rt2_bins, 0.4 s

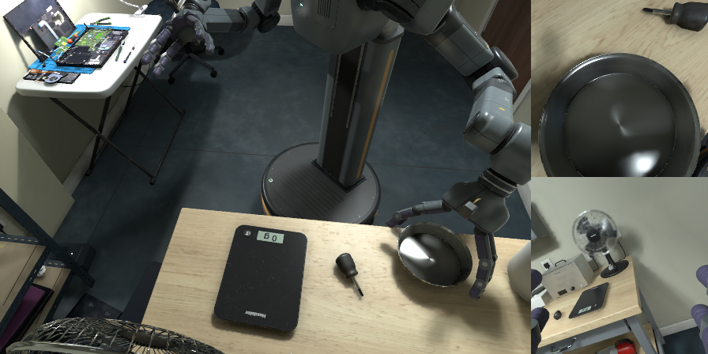R 535 -85 1121, 65 76 -7, 68 -62 -40, 151, tips 22 -87 176, 22 87 176, -22 87 176, -22 -87 176. L 361 642 913, 56 0 -83, 0 -100 0, 151, tips 22 100 168, 22 -101 168, -22 -101 168, -22 101 168. Camera 832 707 1586, -37 -53 -77, -79 61 -3

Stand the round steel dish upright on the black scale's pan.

0 128 128 128 128 128 128 0 128 128 128 128 128 128 128 128 128 128 128 128 128 128 128 128 128 128 6 128 118 133 128 141 132 128 141 132 128 115 132
